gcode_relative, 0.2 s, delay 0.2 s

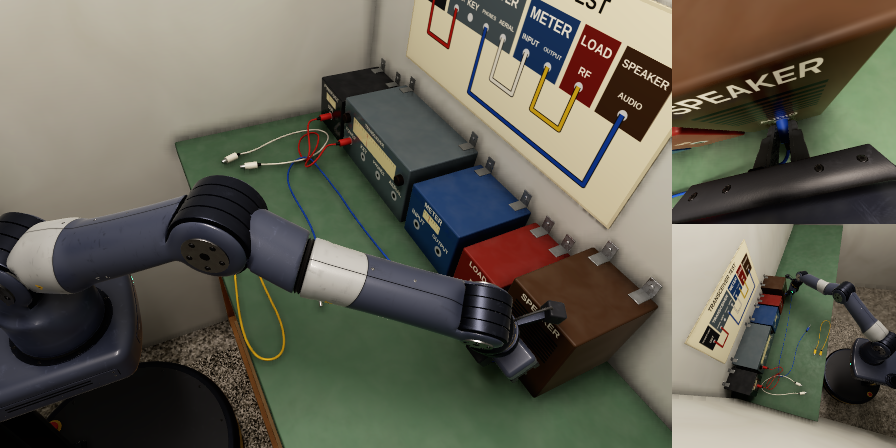R 726 -372 58, 54 1 -84, 2 -100 0, 16. Base. Camera 293 -584 730, 31 62 -72, 91 -41 4

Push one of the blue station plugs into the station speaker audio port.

G91 G1 X0.0 Y0.0 Z0.0 A0.0 B0.0 C0.0 S30.6
M100 (base) -0.4 0.1 -0.1
